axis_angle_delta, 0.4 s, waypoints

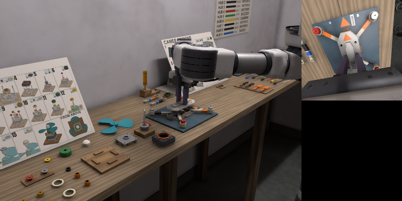R 657 61 69, 0 0 -100, -100 1 0, 23. Base. Camera -33 947 504, 65 -67 -36, -71 -70 0

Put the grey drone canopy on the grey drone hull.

position: 0.1 0.0 -1.3; gripper: 1.8
base: 0.0 0.0 0.0
